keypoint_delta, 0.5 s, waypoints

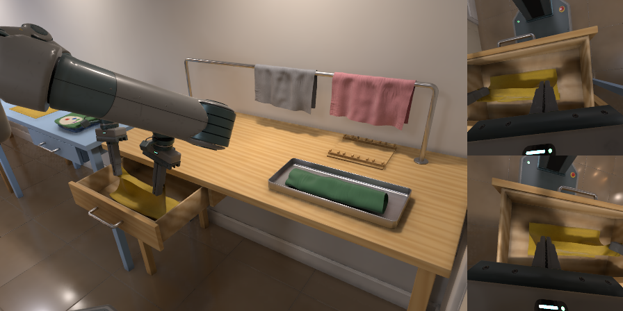R -308 643 963, -26 96 -6, -77 -17 61, 2. L -480 631 1086, 2 96 -28, -80 18 57, 2. Base. Camera 1419, -4 48 88, 100 8 0

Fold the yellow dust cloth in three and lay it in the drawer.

R508533511504501499497500504 L509541511497501504504499499
